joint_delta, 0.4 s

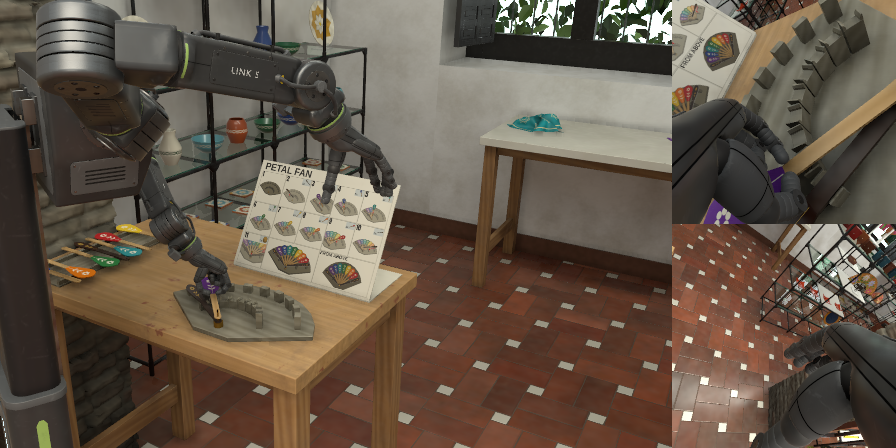R joints 45 131 -49 128 112 -40 5, 337 -451 1299, 0 0 -100, 100 0 0, 81, tips 13 -10 103, 18 89 104, 3 90 105, -11 90 102, -24 88 86. L joints 48 46 -115 112 -10 -52 99, 328 120 874, -5 -6 -100, -95 31 3, 4, tips 15 -26 91, 16 -48 92, 6 -37 53, -9 -35 47, -18 -35 43. Torso joints 928. Base. Camera -235 -1300 1639, 50 79 -36, 85 -53 2

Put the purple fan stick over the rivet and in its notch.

L496501502493495512506496t501494498i501505498m500500500r500500500l500500500 B500500500
